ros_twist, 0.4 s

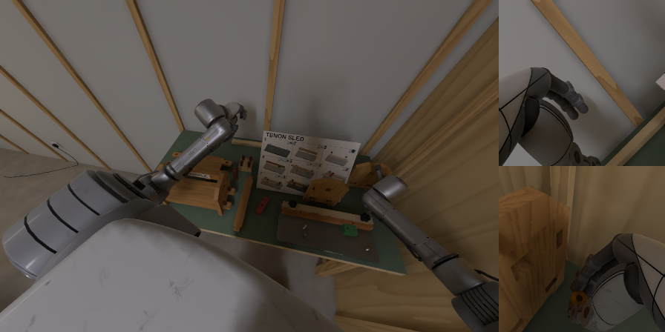R 769 -230 891, 30 29 -91, 54 -84 -9, 14, tips 16 35 134, 26 65 135, 6 66 135, -11 46 61. L 621 427 1105, 34 8 -94, -93 -11 -35, 60, tips 12 -13 134, 25 -89 136, 7 -89 136, -11 -43 71. Base. Head 33 51. Camera 120 42 1582, 52 34 -78, 55 -84 0

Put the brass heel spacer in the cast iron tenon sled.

right_twist: {linear: {x: -0.028, y: 0.018, z: 0.090}, angular: {x: 0.00, y: 0.00, z: 0.00}}
right_gripper: {position: 0.000}
right_thumb: {thumb_x: -0.002, thumb_y: 0.006, thumb_z: 0.000}
right_index: {index_x: -0.001, index_y: -0.003, index_z: 0.000}
right_middle: {middle_x: 0.000, middle_y: -0.003, middle_z: -0.001}
right_ring: {ring_x: 0.000, ring_y: 0.000, ring_z: 0.000}
left_twist: {linear: {x: 0.000, y: 0.000, z: 0.000}, angular: {x: 0.00, y: 0.00, z: 0.00}}
left_gripper: {position: 0.060}
left_thumb: {thumb_x: 0.000, thumb_y: 0.000, thumb_z: 0.000}
left_index: {index_x: 0.000, index_y: 0.000, index_z: 0.000}
left_middle: {middle_x: 0.000, middle_y: 0.000, middle_z: 0.000}
left_ring: {ring_x: 0.000, ring_y: 0.000, ring_z: 0.000}
cmd_vel: {linear: {x: 0.000, y: 0.000}, angular: {z: 0.000}}
head: {pan: 0.00, tilt: 0.00}
